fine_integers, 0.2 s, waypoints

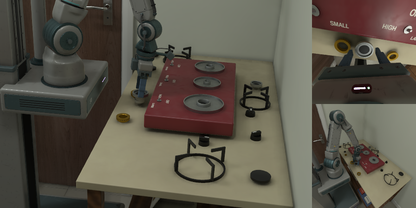R 328 34 881, -12 -4 -99, 25 -97 1, 69. Base. Camera 597 -1652 1627, -11 90 -42, 99 14 3
32829,3358,88102,30888,3893,-1997,6936,0,0,0

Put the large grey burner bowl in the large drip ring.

33135,3277,87395,30898,3899,-2002,6936,7,1,-2
